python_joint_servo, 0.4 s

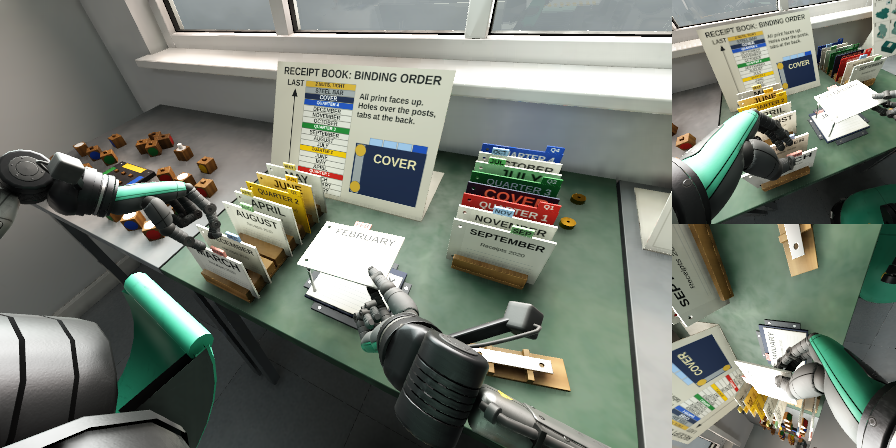R joints 61 13 -87 120 15 -71 -135, 373 207 861, 56 83 -6, 4 -10 -99, 0, tips 15 40 124, 24 54 125, 6 54 125, -10 42 56, -22 41 51. L joints 129 146 -104 122 106 -73 -7, 270 465 900, 6 -49 -87, -99 -13 0, 14, tips 15 -32 125, 24 -61 126, 6 -61 125, -10 -40 66, -21 -39 59. Torso joints 191. Base. Head 38 36. Camera 151 54 1240, 52 50 -70, 60 -79 -12
right.servo_j([1.067, 0.223, -1.512, 2.095, 0.256, -1.232, -2.352])
right.gripper.move(0.000)
right.move_thumb(0.015, 0.040, 0.124)
right.move_index(0.024, 0.054, 0.125)
right.move_middle(0.006, 0.054, 0.125)
right.move_ring(-0.010, 0.042, 0.056)
right.move_little(-0.022, 0.041, 0.051)
left.servo_j([2.258, 2.549, -1.816, 2.133, 1.850, -1.283, -0.114])
left.gripper.move(0.014)
left.move_thumb(0.015, -0.032, 0.125)
left.move_index(0.024, -0.061, 0.126)
left.move_middle(0.006, -0.061, 0.125)
left.move_ring(-0.010, -0.040, 0.066)
left.move_little(-0.021, -0.039, 0.059)
torso.move(0.191)
base.move(0.000, 0.000, 0.000)
head.move(0.663, 0.623)

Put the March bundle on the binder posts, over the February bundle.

right.servo_j([1.047, 0.205, -1.527, 2.074, 0.232, -1.250, -2.329])
right.move_thumb(0.017, 0.061, 0.115)
right.move_index(0.022, 0.043, 0.121)
right.move_middle(0.005, 0.043, 0.120)
right.move_ring(-0.010, 0.042, 0.057)
right.move_little(-0.021, 0.040, 0.052)
left.servo_j([2.130, 2.551, -1.876, 2.148, 1.881, -1.120, -0.166])
left.gripper.move(0.010)
left.move_thumb(0.015, -0.036, 0.125)
left.move_index(0.024, -0.058, 0.126)
left.move_middle(0.006, -0.059, 0.125)
left.move_little(-0.021, -0.040, 0.059)
